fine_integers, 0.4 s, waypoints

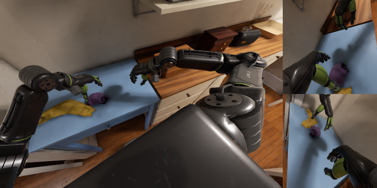R 387 -207 226, 9 7 -99, 78 62 11, 28, tips 15 25 124, 21 69 126, 4 68 125, -12 69 122, -28 70 110. L 450 26 233, 0 1 -100, -57 82 1, 93, tips 15 7 124, 21 -101 125, 4 -101 126, -13 -101 121, -28 -101 104. Base. Camera 80 -38 641, 46 -29 -84, -53 -85 0
38702,-20688,22588,13465,27757,1544,2806,1503,2526,12436,2112,6856,12560,418,6807,12495,-1231,6899,12175,-2760,7047,10954,44976,2641,23276,-9409,29912,210,9329,1503,741,12441,2128,-10094,12535,431,-10080,12564,-1287,-10122,12149,-2836,-10082,10411,0,0,0

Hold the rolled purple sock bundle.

38714,-20659,22581,13460,27764,1545,2847,1513,2449,12419,2116,6858,12510,420,6803,12499,-1241,6900,12185,-2754,7054,10953,44964,2717,15095,-9424,29915,213,9323,1509,736,12443,2122,-10024,12544,435,-10099,12563,-1283,-10140,12145,-2821,-10017,10401,3,-2,0
